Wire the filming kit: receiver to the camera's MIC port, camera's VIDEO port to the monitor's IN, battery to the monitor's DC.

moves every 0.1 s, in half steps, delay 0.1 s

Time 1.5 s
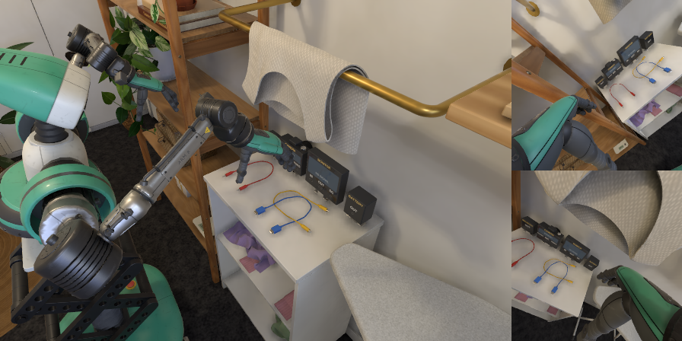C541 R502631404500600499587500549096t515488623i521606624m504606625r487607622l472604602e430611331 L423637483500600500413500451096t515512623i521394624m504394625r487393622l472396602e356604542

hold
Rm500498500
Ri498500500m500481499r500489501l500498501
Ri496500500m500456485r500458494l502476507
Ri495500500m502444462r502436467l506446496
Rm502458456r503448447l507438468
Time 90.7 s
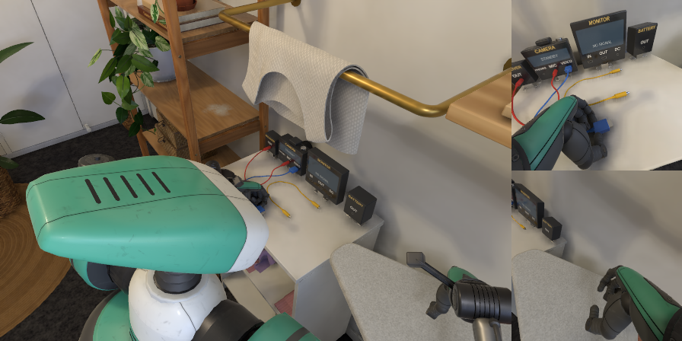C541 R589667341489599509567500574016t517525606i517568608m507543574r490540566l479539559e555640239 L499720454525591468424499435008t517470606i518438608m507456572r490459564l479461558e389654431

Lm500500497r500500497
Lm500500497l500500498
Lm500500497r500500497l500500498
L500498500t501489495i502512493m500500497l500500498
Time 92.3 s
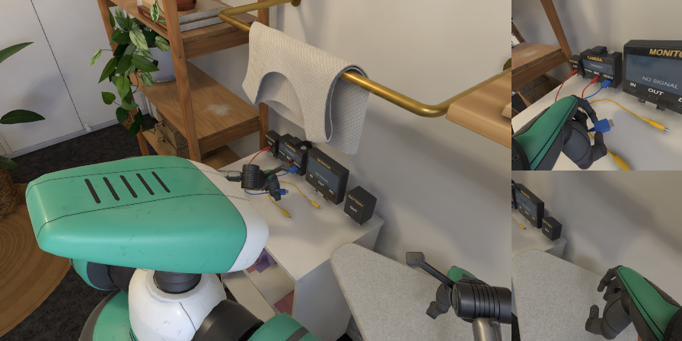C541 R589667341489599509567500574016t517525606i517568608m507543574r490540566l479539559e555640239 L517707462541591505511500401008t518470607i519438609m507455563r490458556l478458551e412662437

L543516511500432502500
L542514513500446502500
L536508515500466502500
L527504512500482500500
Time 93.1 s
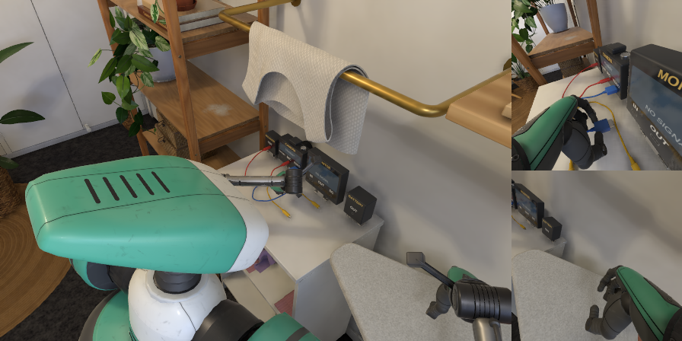C541 R589667341489599509567500574016t517525606i517568608m507543574r490540566l479539559e555640239 L529710467534591524558500418008t518469607i519438609m507455563r490458556l478458551e443668434

hold
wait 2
L509498504500498500500e513492501
L521496512500494502500
L535492521502492502500
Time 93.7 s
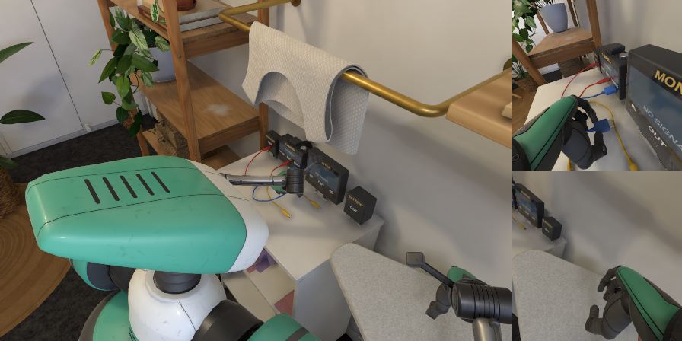C541 R589667341489599509567500574016t517525606i517568608m507543574r490540566l479539559e555640239 L530711468533591524558500418008t518469607i519438609m507455563r490458556l478458551e444667434

L542490524502492502500
L531492518
L517496511
hold
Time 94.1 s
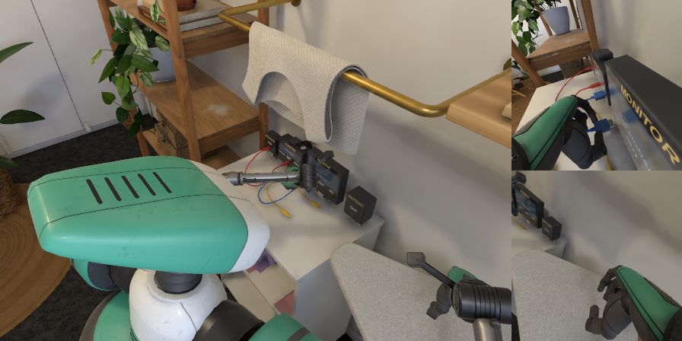C541 R589667340489599509567500574016t517525606i517568608m507543574r490540566l479539559e555641239 L537709472531592526562502422008t518469607i519438609m507455563r490458556l478458551e453665431

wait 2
L500500500
hold
L502500502
L503498503
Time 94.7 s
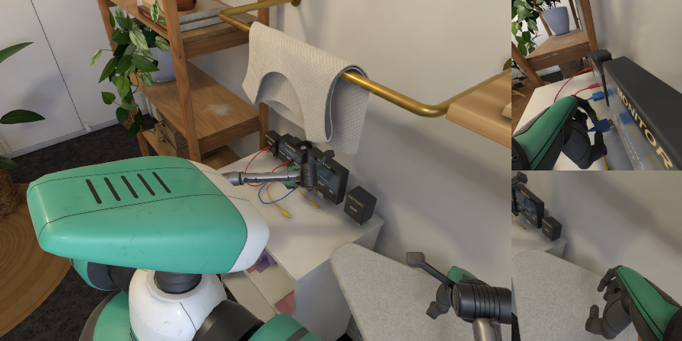C541 R589667341489599509567500574016t517525606i517568608m507543574r490540566l479539559e555641239 L538709473531591526562502421008t518469607i519438609m507455563r490458556l478458551e454665430

L505498505
L507498505
L509498504
L509498504
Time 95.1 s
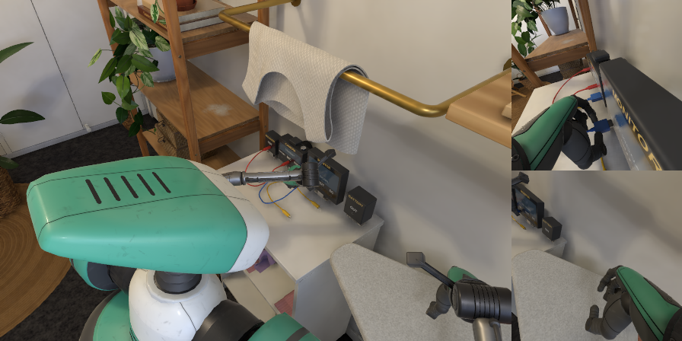C541 R589667341489599509567500574016t517525606i517568608m507543574r490540566l479539559e555641239 L539709474531591526562502421008t518469607i519438609m507455563r490458556l478458551e455665430

hold
hold
L505500503
hold
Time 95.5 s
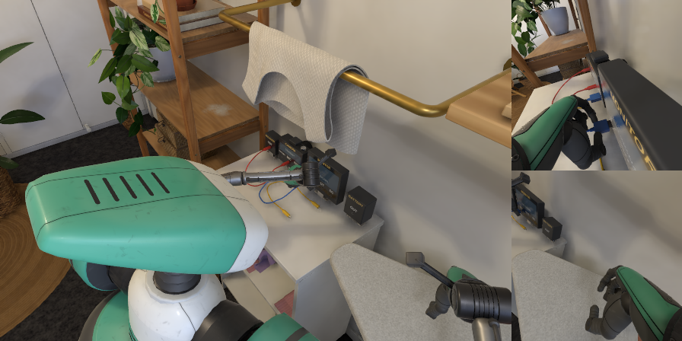C541 R589667341489599509567500574016t517525606i517568608m507543574r490540566l479539559e555641239 L539709474531591526562502422007t516469607i519438609m507455563r490458556l478458551e456664429

Lt504481490i503521486r499499499
Lt505477487i504524483
L506500501t506472482i506528477
L508500498t506471481i506529476
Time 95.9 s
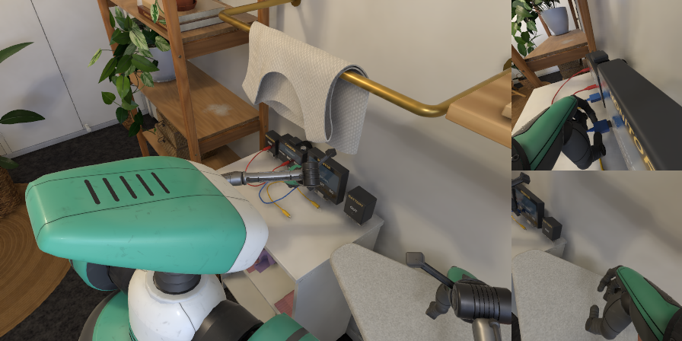C541 R589667340489599509567500574016t517525606i517568608m507543574r490540566l479539559e555641239 L539709474531591526562502421008t516469607i518438609m507455563r490457556l478458551e456664429

L508500498502502500500t506470479i507530475
L508500500502504500500
L511500502t506470480
L513500501
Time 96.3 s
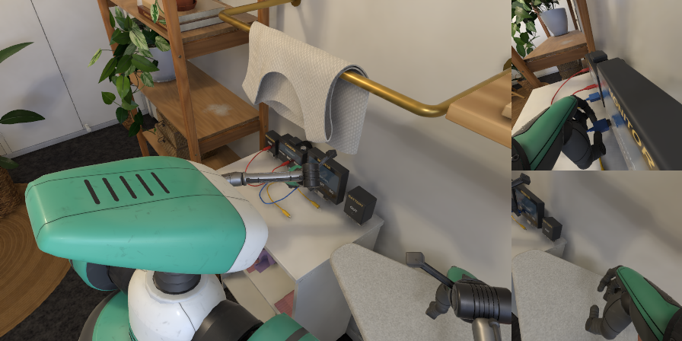C541 R589667340489599509567500574016t517525606i517568608m507543574r490540566l479539559e555641239 L540709474531591527561502421007t517468607i518437609m507455563r489457556l478458551e456665429

L515498503
L513500505
L511498506500500500500
hold
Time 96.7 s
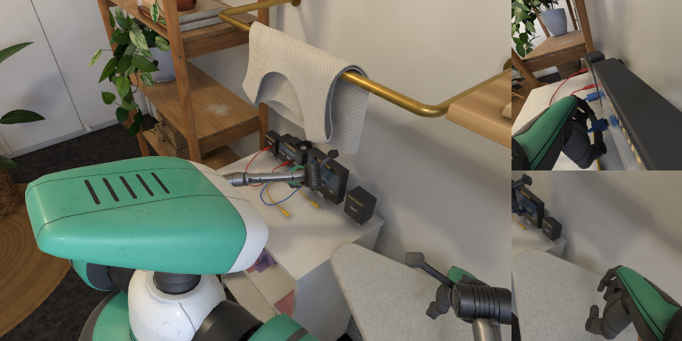C541 R589667340489599509567500574016t517525606i517568608m507543574r490540566l479539559e555641239 L541710474531591527561502421007t518468607i518437609m507455563r489457556l478458551e458664429

hold
hold
L509500504
L510500508
L510498510
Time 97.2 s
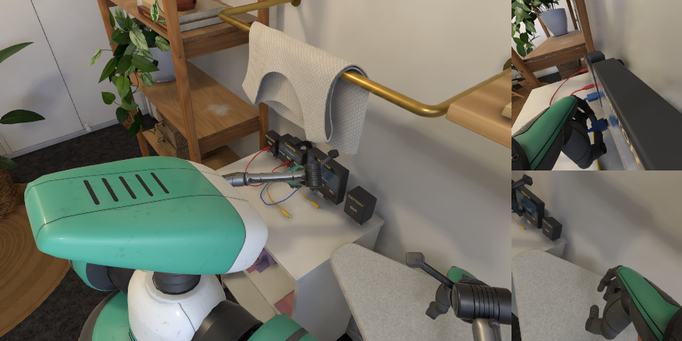C541 R589667340489599509567500574016t517525606i517568608m507543574r490540566l479539559e555641239 L541709474531591527561502421007t518468607i517437609m507455563r489457556l478458551e458664428

L515498511
L519498510
L518500508t505471479i507531476
L513500505
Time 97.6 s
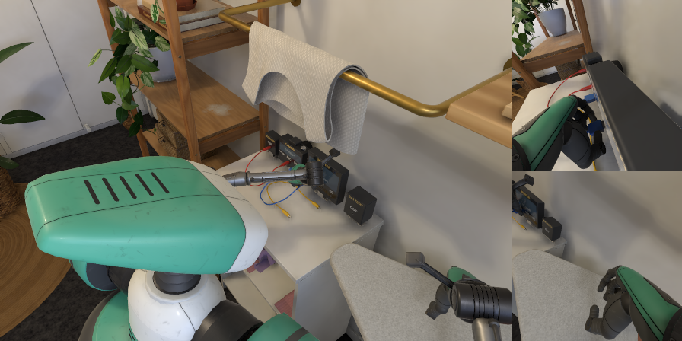C541 R589667340489599509567500574016t517525606i517568608m507543574r490540566l479539559e555641239 L543709476531591527561502421007t517467607i518436609m507455563r489457556l478458551e460664428

hold
hold
hold
Lt507473481i507533475
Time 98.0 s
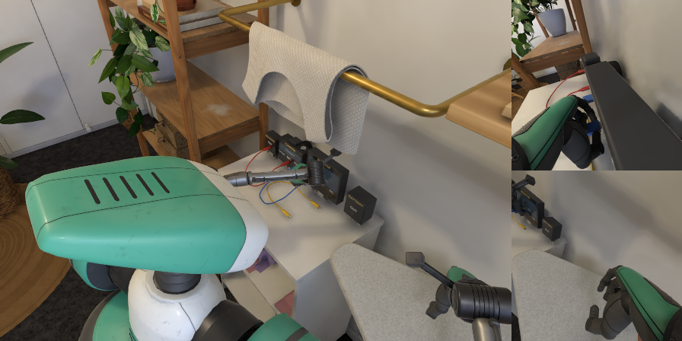C541 R589667340489599509567500574016t517525606i517568608m507543574r490540566l479539559e555641239 L543709476531591527561503421006t515466606i518435609m507455563r489457556l478458551e461664427

hold
hold
hold
hold
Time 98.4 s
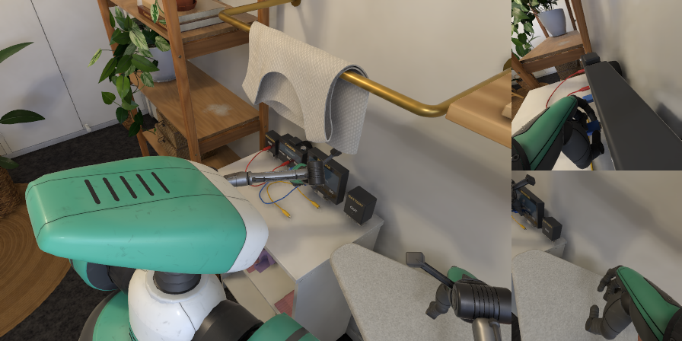C541 R589667340489599509567500574016t517525606i517568608m507543574r490540566l479539559e555641239 L543709476531591527561503421006t515466606i518435609m507455563r489457556l478458551e461664427

hold
L506500501
L507502503502500502500
L507504503
L507506503502500502500
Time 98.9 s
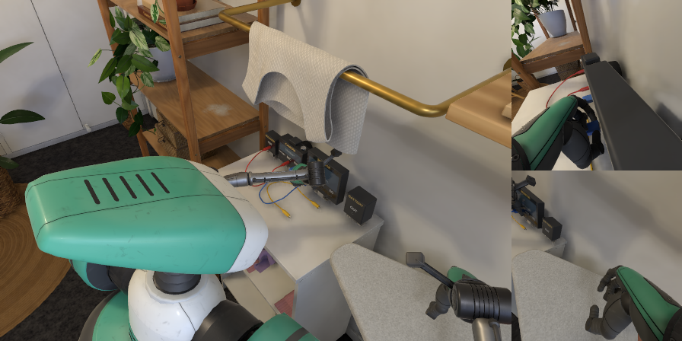C541 R589667340489599509567500574016t517525606i517568608m507543574r490540566l479539559e555641239 L543710476530591528561504421006t515466606i518435609m507455563r489457556l478458551e461664427

L509506502
L511506504
L511502506498502498500
L511498506
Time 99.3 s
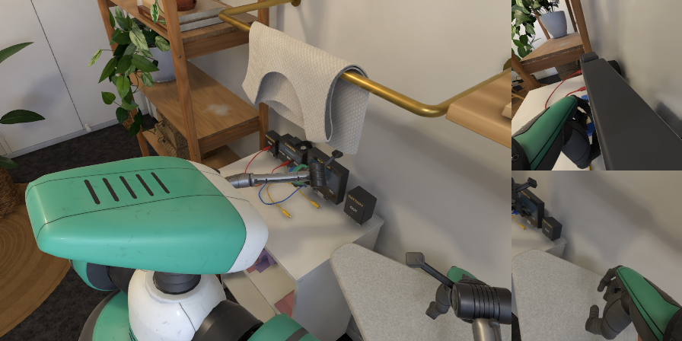C541 R589667340489599509567500574016t517525606i517568608m507543574r490540566l479539559e555641239 L544711477530591528561504421006t515466606i518435609m507455563r489457556l478458551e462664426

L511496504498500498500
hold
hold
L507494503
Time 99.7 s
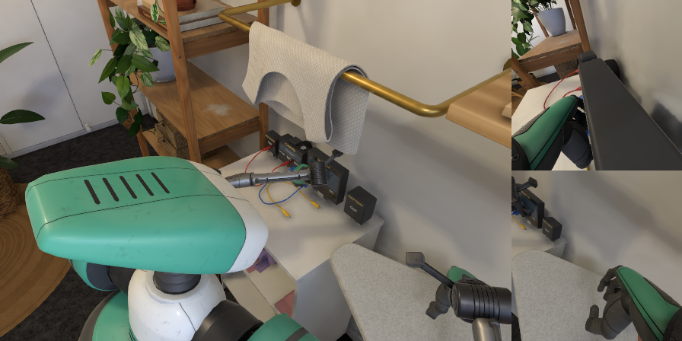C541 R589667340489599509567500574016t517525606i517568608m507543574r490540566l479539559e555641239 L545711477530591527562502421005t514465605i518436609m507455563r489457556l478458551e463664426

L504494501t508477485i507530479
L498492498502502500500t508479487i507528481
L490490494t508480488i506527482e480494513
L476490485500502500500t507481489i506526484
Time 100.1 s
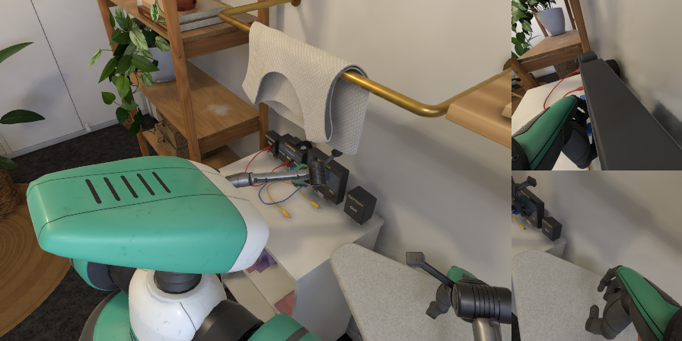C541 R589667341489599509567500574016t517525606i517568608m507543574r490540566l479539559e555641239 L544711477531591526561502421005t516466606i518437608m507455563r489457556l478458551e462664426

L464492477500504498500i505523485
L453502473498506498500i505521487
L454512475496504499500t502479488
L458520476
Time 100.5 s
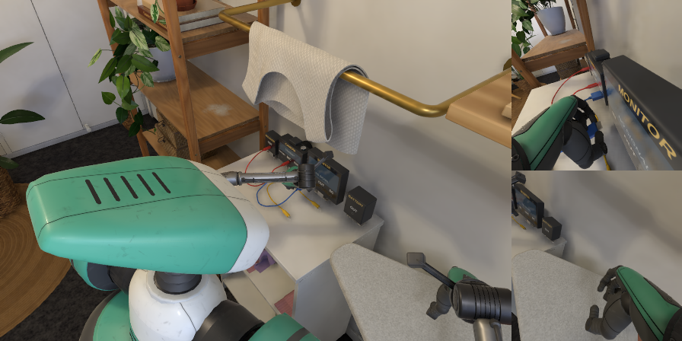C541 R589667340489599509567500574016t517525606i517568608m507543574r490540566l479539559e555641239 L537710472533591525558501419006t519468607i518439608m507455563r489457556l478458551e453665431

L464526477t501481489i504519489
L476522483498500500500t501483491i503517491
L486512491t501488494i503513494m500499499r500499499l500499499
L493504497t501490495i501510495
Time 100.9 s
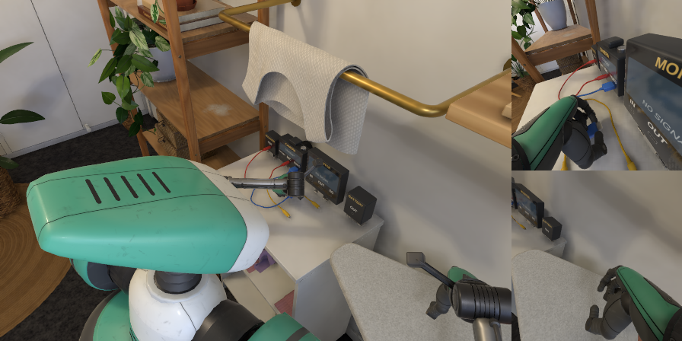C541 R589667341489599509567500574016t517525606i517568608m507543574r490540566l479539559e555641239 L530714468534591524558500419006t518469607i519439608m507455563r489457556l478458551e444669433

hold
L500500500m500501500l501500501
hold
hold
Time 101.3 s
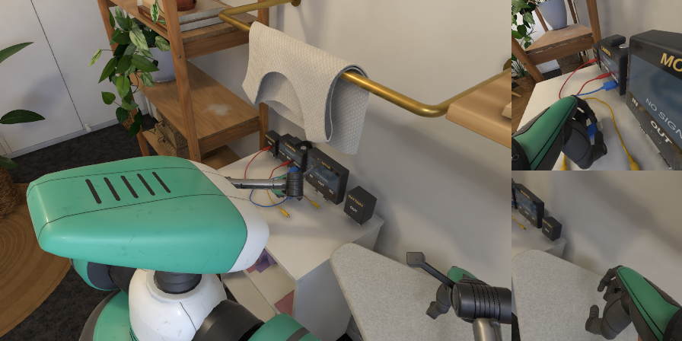C541 R589667341489599509567500574016t517525606i517568608m507543574r490540566l479539559e555641239 L529715468533591523558499419007t518469607i518439608m507455562r490456555l478457550e444669433

hold
L500502500t501492496i502509496r500501500
L500506500t500494497i501508497
L500510500t500495497i501507497m500500501
L500510500t500495498
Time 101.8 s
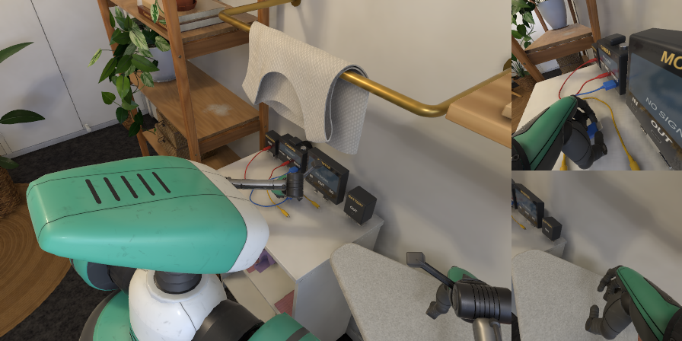C541 R589667341489599509567500574016t517525606i517568608m507543574r490540566l479539559e555641239 L529715468533591523558499419007t518469607i518438609m507455562r490457556l478458551e444669433

L500510500t500496498i501506497l500501500e498498500
L500510500m500500501r500500501
L500508500l500501501
L500510498m500500502r500500502
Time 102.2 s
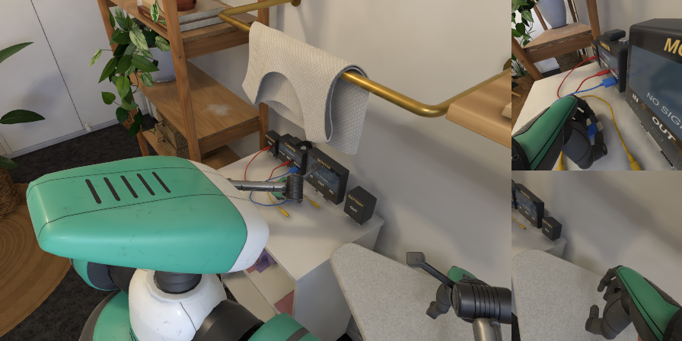C541 R589667341489599509567500574016t517525606i517568608m507543574r490540566l479539559e555641239 L530718468533591523558499419008t518469607i518438609m507455563r490457556l478458551e444669433

L498510500i501505498
L498512500t499496498r500501501l501500501
L500512500t499497498
L500498500t499496498i501506498
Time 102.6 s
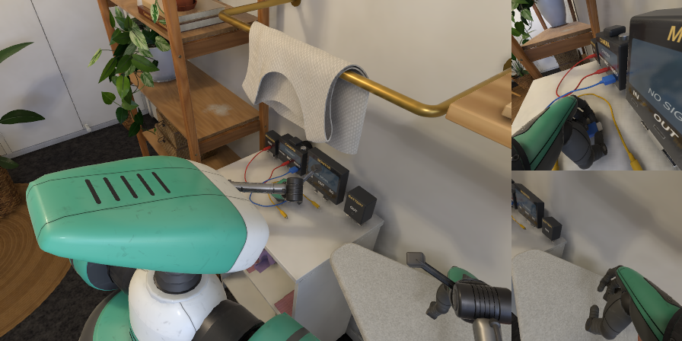C541 R589667340489599509567500574016t517525606i517568608m507543574r490540566l479539559e555641239 L530719467533591523558499419007t518469607i518438608m507455565r490457558l478459552e444670432

hold
Lt500495498m500500499r500499499
hold
hold
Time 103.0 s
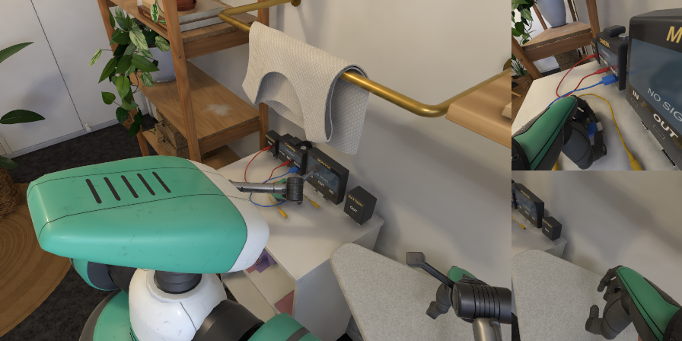C541 R589667341489599509567500574016t517525606i517568608m507543574r490540566l479539559e555641239 L530719467533591523558499419007t518469607i518438609m507455565r490458558l478459552e444670432

hold
hold
L498500500500502498500t500497499i501504499
Lt500499500i500501500
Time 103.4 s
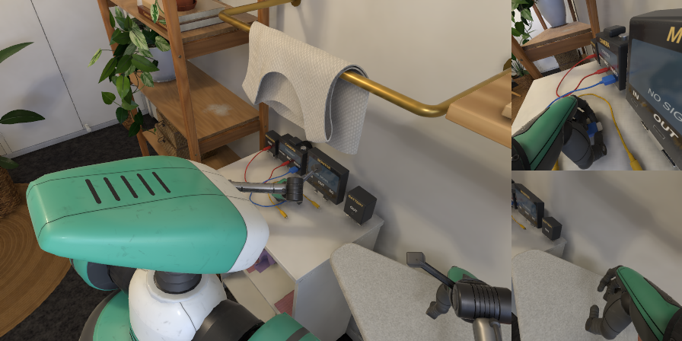C541 R589667341489599509567500574016t517525606i517568608m507543574r490540566l479539559e555641239 L530719467533591523558499419008t518469607i518438609m507455564r490457557l478459552e444670432

Lt500501500i500499500
L498498498t500502500i500498500
L492498493t500503500i500498500
L488500490t500503500i500498499
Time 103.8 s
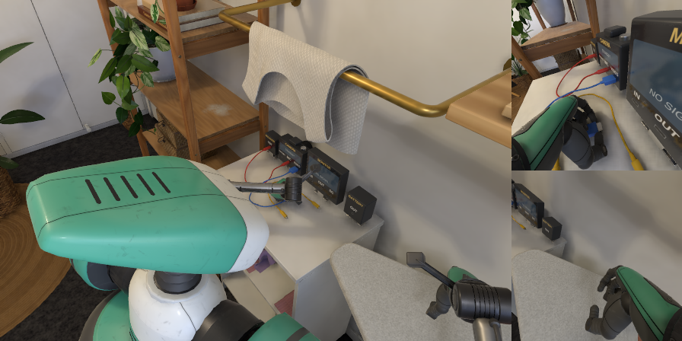C541 R589667341489599509567500574016t517525606i517568608m507543574r490540566l479539559e555641239 L529719467534591523557499418010t518471607i518436609m507455564r490457557l478459552e443670433

L483500489t499504499i499496499
L483500489t499501499m500501504r500502503l500501502
L490500492m500500506r500502504l500500503
Lt500499500m500500506r500500504l500502505
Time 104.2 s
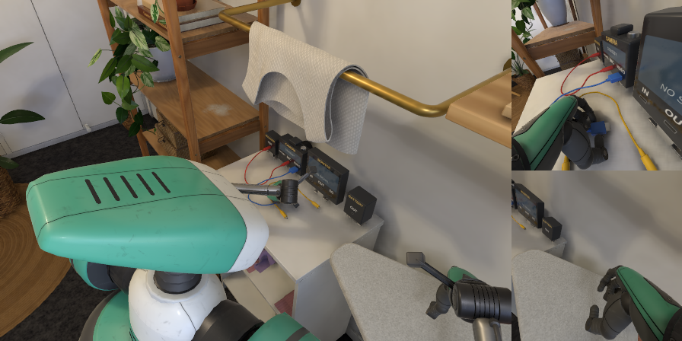C541 R589667341489599509567500574016t517525606i517568608m507543574r490540566l479539559e555641239 L526719465534591523557499418015t517474606i517432608m507456566r490458559l478459553e440671433

Lm500500505r500500503
Ll501501503
L500500500500502500500r500500502
L498500500502510500500r500501502
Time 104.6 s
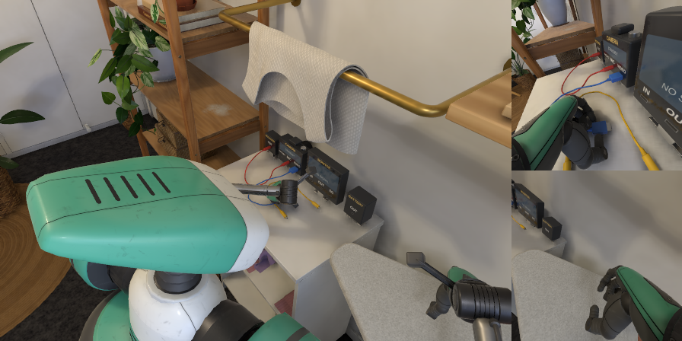C541 R589667341489599509567500574016t517525606i517568608m507543574r490540566l479539559e555641239 L526719465534591523557499418014t517474606i517432608m507456572r490459563l478461558e439671433

L498502500502520502500
L498502498505526503500i500500499
L498502498505524503500
L498502500502514502500
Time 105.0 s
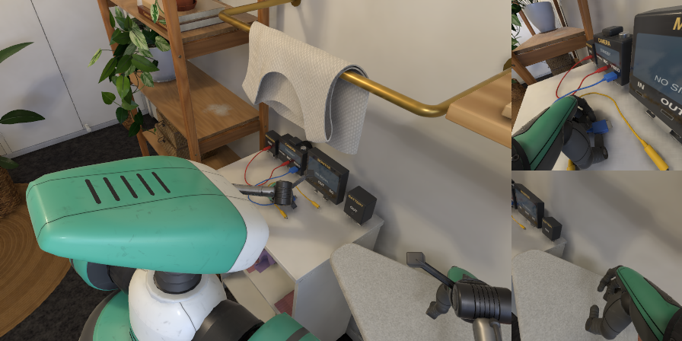C541 R589667341489599509567500574016t517525606i517568608m507543574r490540566l479539559e555641239 L526719465536591520545502410014t517473606i517432608m507456572r490460564l479461558e435671434

hold
Li500500501
Lt499501501
hold
L500502500500500500500
Lt499498501i500503500m500500502r500500502l500500501
Lt500495500i501505500
Li501505500
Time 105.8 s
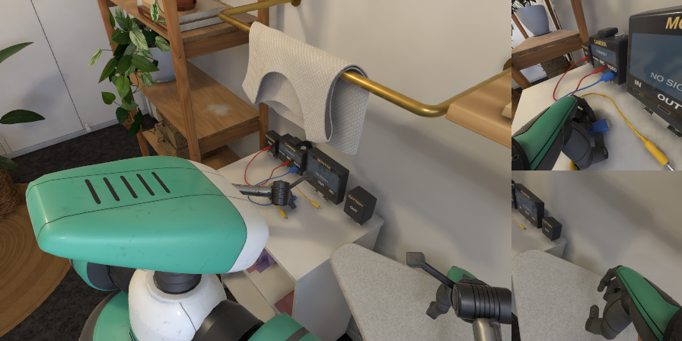C541 R589667340489599509567500574016t517525606i517568608m507543574r490540566l479539559e555641239 L525719465537591519541502409014t518473606i517432608m507456572r490460564l479461558e433670435

Li501505500
Lt499501500i500501499
Lt499499499i500504498m500500499r500500499
Lt500495497i501507496m500500497r500500497l500500497
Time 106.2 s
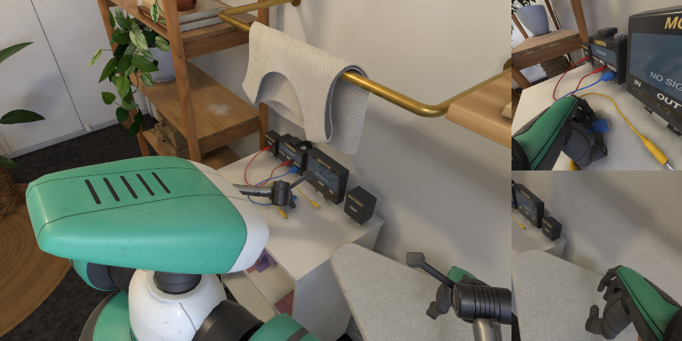C541 R589667340489599509567500574016t517525606i517568608m507543574r490540566l479539559e555641239 L526719464537591519541502409009t518470606i518437608m507456574r490460566l479461559e433670435

Lt500492497i501509496l501500497
Lm500500497r500500497
Lt500491497i502510496m500500497r500500497l501499498
Lm500500497l500500498
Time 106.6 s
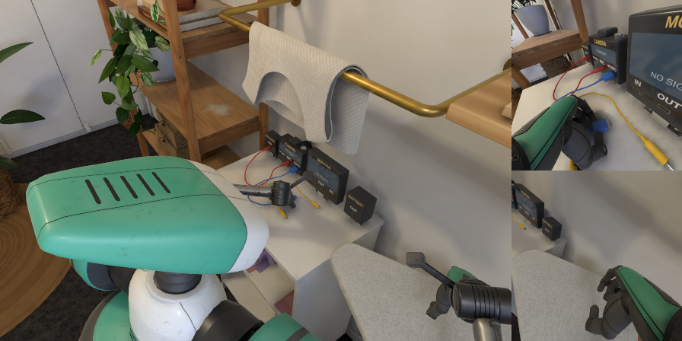C541 R589667340489599509567500574016t517525606i517568608m507543574r490540566l479539559e555641239 L526719464537591519541502409008t518470606i518438608m507456571r490460563l479461557e433670435

Lm500500497r500500497l500500498
Lm500500497r500500497l500500498
Lt501489495i502512494m500500497l500499498
Lt501483492i503517490m500500497r500499498l500499498
